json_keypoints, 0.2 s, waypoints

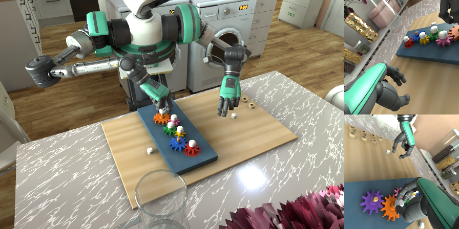R 466 -16 867, 2 3 -100, 57 82 4, 12, tips 14 34 124, 24 61 125, 5 62 125, -10 43 56, -22 41 51. L 522 221 851, 1 0 -100, -88 47 -1, 28, tips 15 -25 124, 24 -68 125, 6 -68 126, -10 -40 66, -22 -39 60. Base. Camera 1172 -167 1447, -74 20 -65, 27 96 0
{"right": {"points": [462.9, -19.7, 986.9, 456.7, -29.0, 866.3, 474.9, -2.7, 867.6], "thumb": [14.2, 34.4, 124.0], "index": [24.2, 60.7, 125.3], "middle": [4.8, 62.1, 124.8], "ring": [-10.0, 43.1, 55.5], "little": [-21.8, 41.3, 50.9]}, "left": {"points": [520.8, 220.4, 971.2, 501.0, 232.1, 850.9, 543.7, 209.2, 851.4], "thumb": [15.3, -24.8, 124.4], "index": [24.2, -68.1, 125.4], "middle": [6.3, -68.4, 125.7], "ring": [-9.8, -39.9, 65.8], "little": [-21.5, -38.9, 59.8]}, "base": [0.0, 0.0, 0.000]}

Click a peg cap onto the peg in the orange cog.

{"right": {"points": [462.7, -19.7, 986.7, 459.9, -24.2, 866.4, 471.3, -7.7, 867.2], "thumb": [17.8, 65.4, 109.9], "index": [20.2, 43.7, 118.3], "middle": [5.2, 46.9, 117.7], "ring": [-10.1, 43.4, 55.3], "little": [-21.4, 41.3, 50.9]}, "left": {"points": [510.0, 266.0, 954.1, 488.4, 278.5, 834.2, 531.0, 254.9, 833.9], "thumb": [15.5, -25.3, 124.4], "index": [24.7, -67.3, 125.3], "middle": [6.3, -68.7, 125.7], "ring": [-9.9, -40.2, 65.4], "little": [-21.5, -38.8, 59.7]}, "base": [0.0, 0.1, 0.000]}
